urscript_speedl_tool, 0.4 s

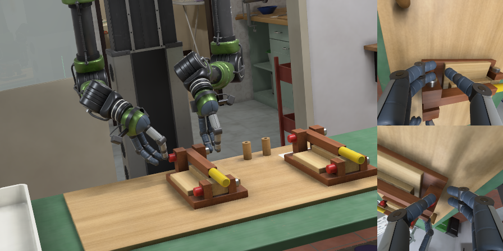R -134 502 1605, 49 87 -1, -62 35 70, 20, tips 0 -16 144, 12 21 147, -12 21 147. L 14 496 1623, 10 97 -24, 30 -26 -92, 15, tips 0 17 145, 12 -15 146, -12 -15 146. Base. Camera 586, -3 26 97, 99 12 0

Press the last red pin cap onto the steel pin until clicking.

speedl(in_tool([0.009, 0.004, -0.006, 0.00, 0.00, 0.00]), a=5) # right
rq_move(179) # right
set_thumb([0.000, -0.017, 0.002]) # right
set_index([0.000, 0.000, 0.000]) # right
set_middle([0.000, 0.000, 0.000]) # right
speedl(in_tool([0.012, 0.000, 0.000, 0.00, 0.00, 0.00]), a=5) # left
rq_move(223) # left
set_thumb([0.000, 0.000, 0.000]) # left
set_index([0.000, 0.000, 0.003]) # left
set_middle([0.000, -0.004, 0.002]) # left
set_base([0.000, 0.000, 0.000])
